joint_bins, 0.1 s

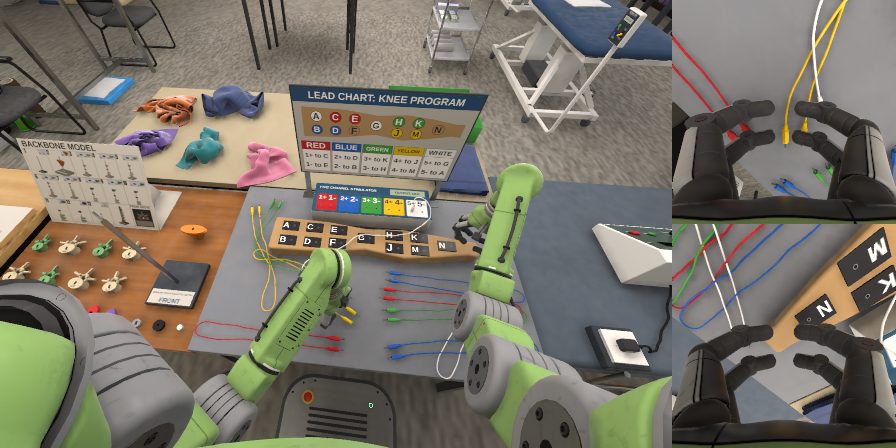R joints 17 28 5 83 67 -156 -4, 551 -340 870, 0 0 -100, 59 81 0, 20, tips 19 -18 130, 18 18 130, -18 18 130, -18 -17 130. L joints -30 -32 48 90 130 135 -47, 340 47 797, 0 0 -100, 89 -46 1, 19, tips 18 18 130, 18 -17 130, -18 -17 130, -18 17 130. Torso joints 706. Base. Camera 105 7 1542, 57 6 -82, 11 -99 0

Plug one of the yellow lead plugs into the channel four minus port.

128 128 128 128 128 128 128 40 128 128 128 128 128 128 128 128 128 128 128 128 133 131 121 127 133 120 132 39 128 128 128 128 128 128 128 128 128 128 128 128 128 128 128 128
